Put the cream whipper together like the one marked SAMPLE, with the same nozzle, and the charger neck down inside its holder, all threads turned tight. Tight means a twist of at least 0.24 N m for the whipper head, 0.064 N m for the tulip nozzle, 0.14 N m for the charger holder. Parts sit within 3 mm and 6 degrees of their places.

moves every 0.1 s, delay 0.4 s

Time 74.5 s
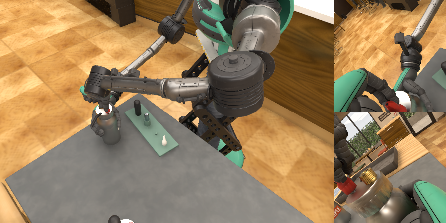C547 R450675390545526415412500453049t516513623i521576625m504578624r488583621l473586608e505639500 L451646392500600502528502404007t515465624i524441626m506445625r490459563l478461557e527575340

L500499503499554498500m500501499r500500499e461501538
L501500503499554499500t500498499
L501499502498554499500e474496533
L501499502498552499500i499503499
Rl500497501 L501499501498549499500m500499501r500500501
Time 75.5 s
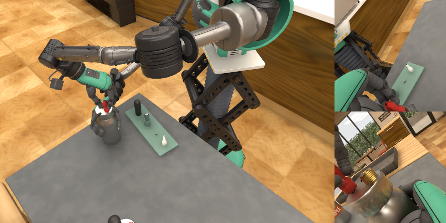C547 R450675390545526415412500453049t516513623i521576625m504578624r488583621l473586608e505640500 L451646394503600498400503504007t515465624i524442626m506445625r490459564l479460558e496575368

Lt499497499
Lt499498499m500500501r500500501
Lt500499500i500501500m500500501
Lt500499500i501500500m500500499r500500501
L500499500t500501500i500499500m500499499r500500499
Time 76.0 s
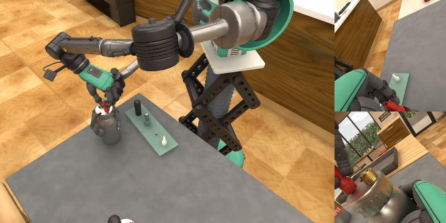C547 R450675390545526415412500453049t516513623i521576625m504578624r488583621l473586608e505640501 L451646394503600496403504523006t516464624i524442626m506444625r490459561l478460556e495574369

L500499500500499500500t500501500i500498500m500498500r500500499
L500498500501494501500t500502500i499497500m500497500
L500497499501486502500t500503500i500496500m500496500
L500495498501474502500t500508499i500492499m500491500r500500502l500500502
L501494498502462502500t500508500m500491501e512501482
L500495498502453503500l501501502e517500476
L500496498502449502500m500497500r500500502l501500502e522500472
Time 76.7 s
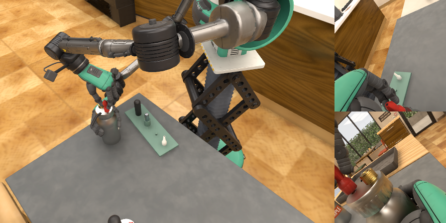C547 R450675390545526415412500453049t516513623i521576625m504578624r488583621l473586608e505640500 L451645394502600497401503514012t515467625i524439626m506441625r490460561l478461556e496574368

L500498499502447501500r500500502e527502469
L500499499502446501500m500499500r500500502
L500500499501445500500l500500501e536500467
L500499499501446500500r500500501
L500499499501446501500e543494471
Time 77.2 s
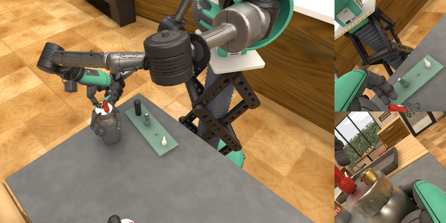C547 R450675390545526415412500453049t516513623i521576625m504578624r488583621l473586608e505639500 L451643393500600499423499437028t515475625i524432625m506432625r490460564l479461559e505575355

L500499499502446501500
L501499500502448501500
L501500500501450501500e535491484
L500499500501454501500
L500499501501459501500
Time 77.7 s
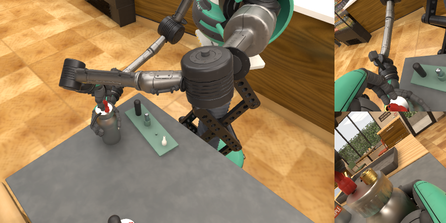C547 R450675390545526415412500453049t516513623i521576625m504578624r488583621l473586608e505639500 L451643393501600499510499400028t515475625i524432625m506432625r490460566l479461560e525573340

L501499502501463501500
L501500502500465501500e510502496
Re499501502 L501500502500464500500e506511498
L500500501501462500500
L499499500500457500500
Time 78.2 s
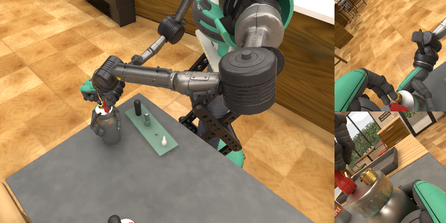C547 R450675390545526415412500453049t516513623i521576625m504578624r488583621l473586608e505640500 L452643393501600500579499438028t515475625i524432625m506432625r490460566l479461560e538569335

L500500501500452500500
L499500502500448500500
L499500501500446500500
L499501501500445500500e452500525
L500501501500445499500
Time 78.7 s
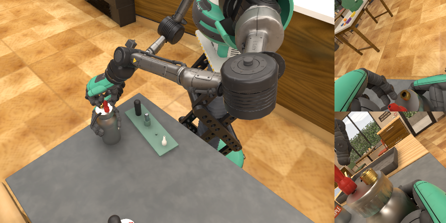C547 R450675390545526415412500453049t516513623i521576625m504578624r488583621l473586608e505640501 L452643393500600500600499507028t515475625i524432625m506432625r490460566l479461560e535573336

L500501501500446499500e455504532
L500502501500446498500
L500501501500447498500e466506531
L501500501500450498500e471494530
L501500501500459499500e479485524
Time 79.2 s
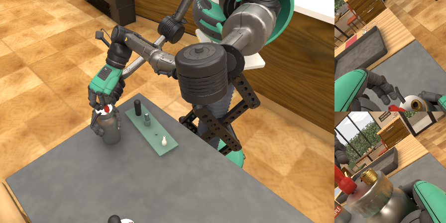C547 R450675390545526415412500453049t515513623i521576625m504578624r488583621l473586608e505639500 L451643393499600501550499587028t515475625i524432625m506432625r490460566l479461560e514574348

L501499501500472499500e487487516
L500499500500484499500
L500500499500493499500e496495506
hold
L500499500
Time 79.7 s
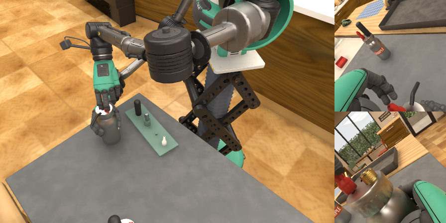C547 R450675390545526415412500453049t515513623i521576625m504578624r488583621l473586608e505640501 L451643394499600500474500597028t515475625i524432625m506432625r490460566l479461560e501571360

hold
hold
Lt500496500i500502500m500503500
Lt500494500i500505500m500505500
L500500500500501499500t500494500m500505500e499493502
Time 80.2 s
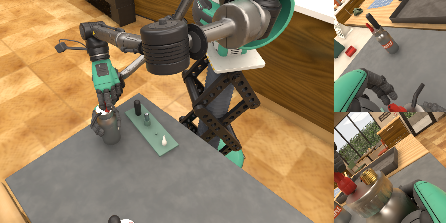C547 R450675390545526415412500453049t515513623i521576625m504578624r488583621l473586608e505639500 L451643394500600500468500595028t515475625i524432625m506432625r490460566l479461560e500570361

Lt500495500i500505500m500505500e498490504
L499499500500501500500t500495500i500505500m500505500
L499499500t500495500i500505500m500505500
L500501500500502500500t500495500i500505500m500505500
L500501500500506500500t500492497i499503499m500504498
L500501500500516500500t502476490i497511496m499511494r500500498l500500498
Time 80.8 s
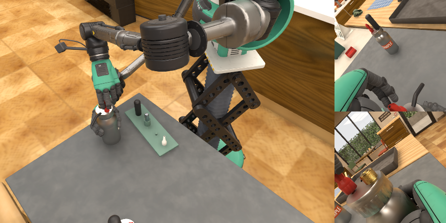C547 R450675391545526415412500453049t515513623i521576625m504578624r488583621l473586608e505639500 L452643394500600500469500595016t515468625i524437625m506438626r490460566l479461560e500567362

L500501500500528500500t504465481i496517492m499516490r500500497l501500497
L500500499500541500500t503469484i497516493m499514492
L500499499500550500500t503467483i497518492m499515492r500500497l501499497
L500499499500554500500t504465481i497519491m499516491r500500497
L500499499500556501500m500516492l500500498
